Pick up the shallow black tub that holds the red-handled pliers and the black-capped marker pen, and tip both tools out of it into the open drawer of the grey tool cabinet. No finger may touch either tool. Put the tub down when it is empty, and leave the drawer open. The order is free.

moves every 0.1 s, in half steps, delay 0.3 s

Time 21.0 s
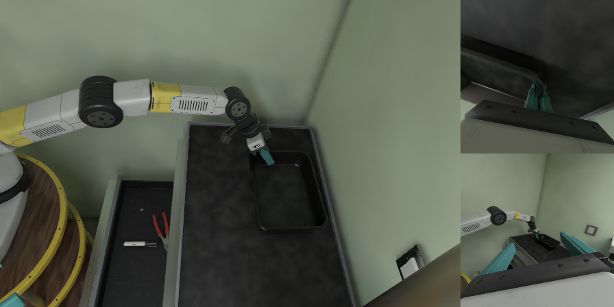C551 R424639292568507573569459440110e324592297 L554716414552585491493514599003e432648404

L496500501500500500500
hold
L494492500
L485480501
L474464504500500500540
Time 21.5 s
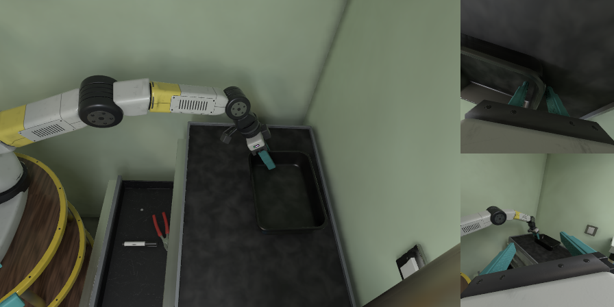C551 R424639292568507573569459440110e324592297 L554716414552585491493514599044e432648404

L464450505500500500540
L453438507500500500540
L441430507500500500526
L432428507e445422491
L427430504
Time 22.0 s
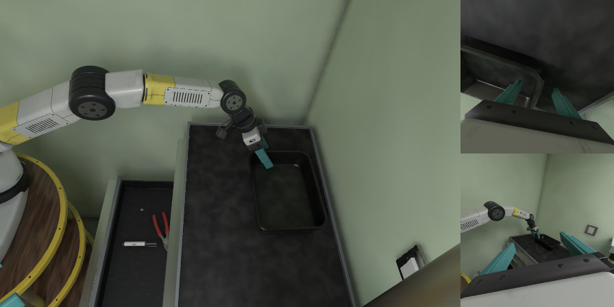C551 R424639292568507573569459440110e324592297 L548707415552585491493514599084e425634403

L429442504
L435456503
L449470500
L462480502
L477490500
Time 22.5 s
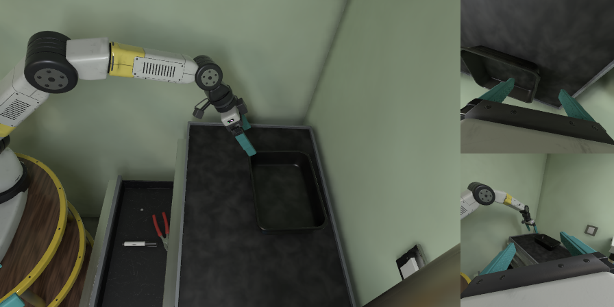C551 R424639292568507573569459440110e324592297 L529690416553584491493514599110e408614402

L489496500
hold
hold
hold
L496498501
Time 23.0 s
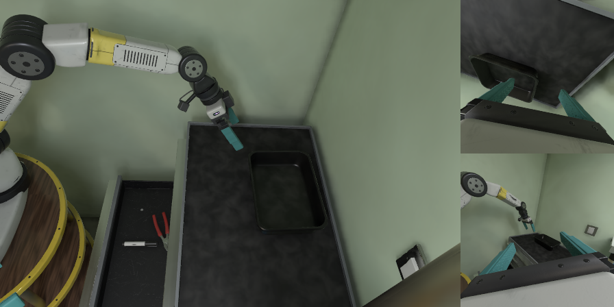C551 R424639292568507573569459440110e324592297 L523686416552585491493514599110e403610402

hold
hold
hold
hold
hold
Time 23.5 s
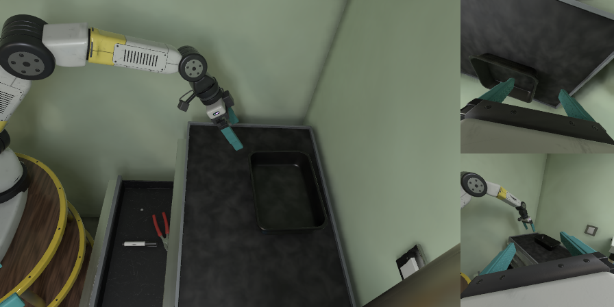C551 R424639292568507573569459440110e324592297 L523686416552585491493514599110e403610402

hold
hold
hold
hold
hold
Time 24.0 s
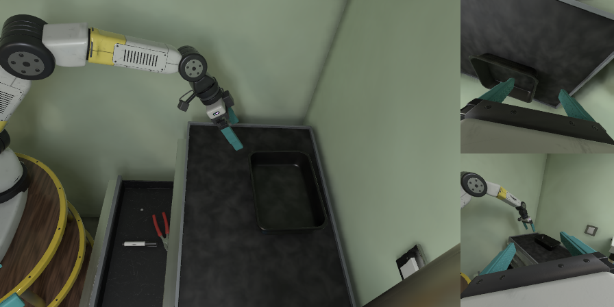C551 R424639292568507573569459440110e324592297 L523686416552585491493514599110e403610402

done
